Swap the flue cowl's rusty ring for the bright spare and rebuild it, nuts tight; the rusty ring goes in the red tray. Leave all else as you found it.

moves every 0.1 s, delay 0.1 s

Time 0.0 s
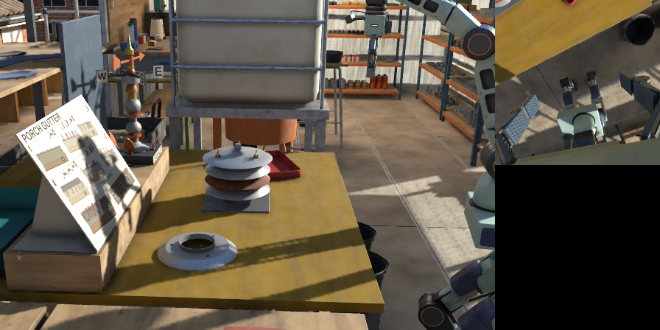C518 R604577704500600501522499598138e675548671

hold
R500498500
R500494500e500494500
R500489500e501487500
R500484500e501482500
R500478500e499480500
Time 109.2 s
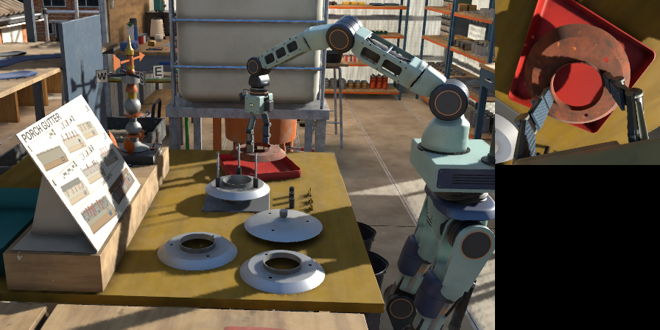C518 R516647744500600501552499585092e580545691

R500506500
R500513499
R500522499
R500526499
R501524499
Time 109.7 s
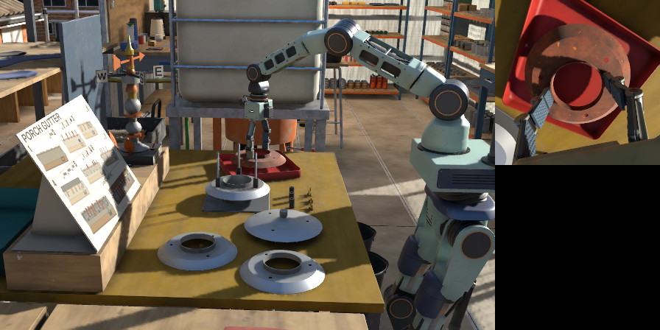C518 R516654743500600501552499585092e578548692

R500516499
R500509499
R500506499
hold
R500503499500500501518
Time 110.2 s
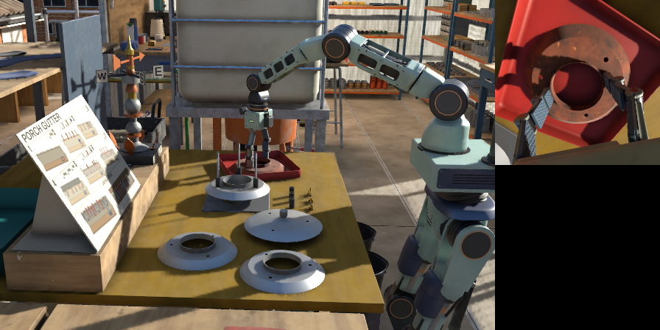C518 R516661743500600501552499585092e577552692

hold
hold
hold
hold
hold
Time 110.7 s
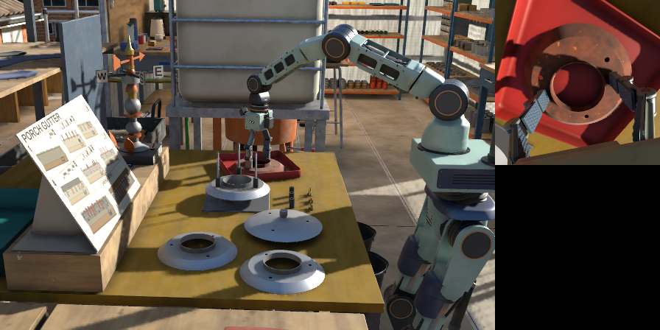C518 R516662743499600501552500585110e577552692

R500498500
R500492500
R500483500
R500468497
R499457492500499500500
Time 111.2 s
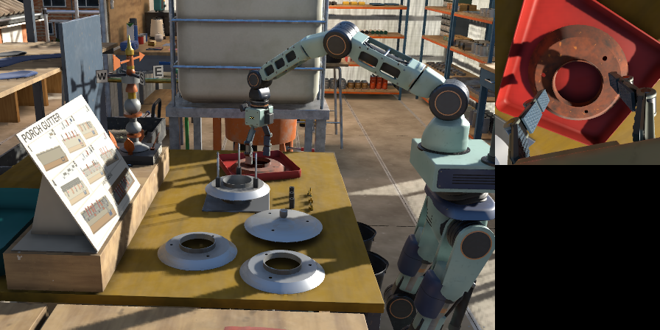C518 R516657743499600501552500585110e578550692

R496452484500497500500
R494454476500495500500
R492458468501492501500
R491463462501490502500
R489468458501489502500
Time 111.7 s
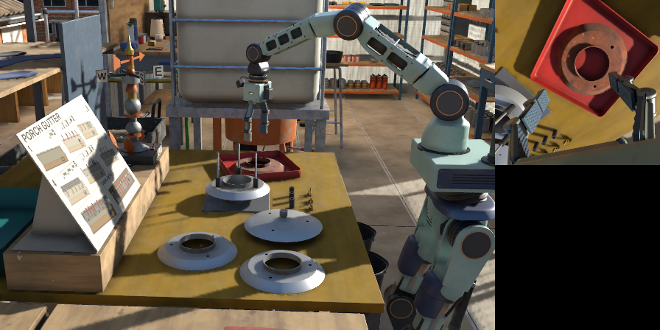C518 R514633731497600502544500590110e583535684

R488472455501489502500
R488477454501488502500e509484474
R488480452501487503500
R488485450500486503500
R488488449500486503500
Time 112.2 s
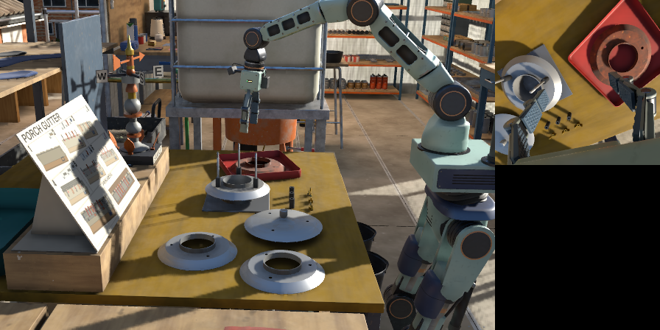C518 R507619705491600503522499598110e590525670

R487491449500486503500
R486494448500486503500
R487497449500487503500
R487499448500487503500
R487501447499486503500
